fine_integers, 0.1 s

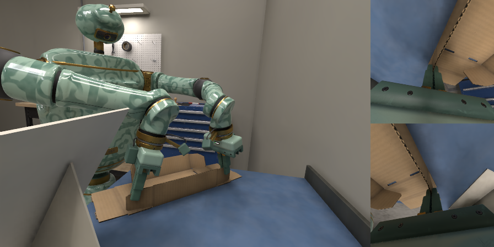R 509 -127 906, -12 -23 -97, 90 -44 0, 2. L 591 152 907, 4 26 -96, -99 14 0, 2. Base. Camera 860 -365 1160, -64 74 -19, 75 66 4
50853,-12689,90585,25392,15779,-3357,184,59130,15233,90677,-19207,22077,2584,183,0,0,0

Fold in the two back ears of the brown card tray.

49759,-11821,90381,28094,11328,-3816,0,57761,15158,90423,-23007,18649,3007,0,-5,-9,-3
